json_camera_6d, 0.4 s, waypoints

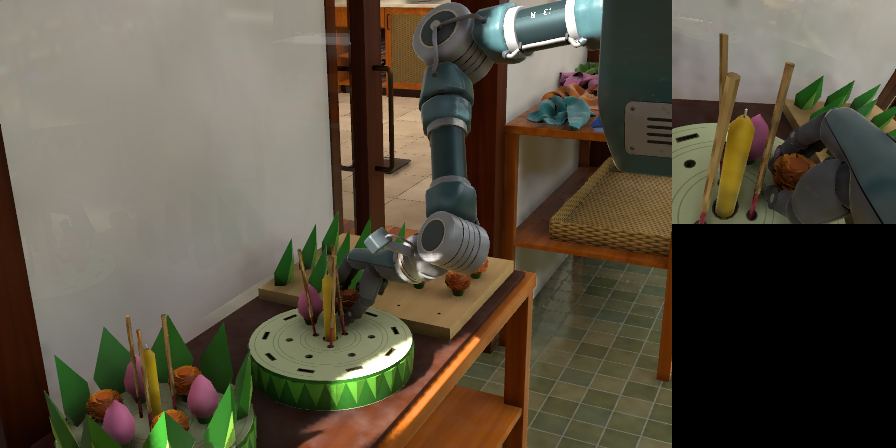R 11 128 1208, -43 83 36, -43 -54 73, 10, tips 16 34 124, 23 59 125, 6 58 125, -10 41 61, -22 40 55. Base. Camera 601, -4 -94 -34
{"arm": {"position": [0.011, 0.128, 1.208], "rotation": [-0.792, -0.160, -0.589, -0.431, -0.536, 0.726], "gripper": 0.010, "thumb": [0.016, 0.034, 0.124], "index": [0.023, 0.059, 0.125], "middle": [0.006, 0.058, 0.125], "ring": [-0.010, 0.041, 0.061], "little": [-0.022, 0.040, 0.055]}, "base": [0.000, 0.000, 0.000]}

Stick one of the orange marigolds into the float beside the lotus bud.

{"arm": {"position": [0.010, 0.128, 1.209], "rotation": [-0.793, -0.152, -0.590, -0.435, -0.537, 0.723], "gripper": 0.015, "thumb": [0.016, 0.031, 0.124], "index": [0.024, 0.062, 0.126], "middle": [0.006, 0.062, 0.125], "ring": [-0.010, 0.041, 0.061], "little": [-0.021, 0.040, 0.056]}, "base": [0.000, 0.000, 0.001]}
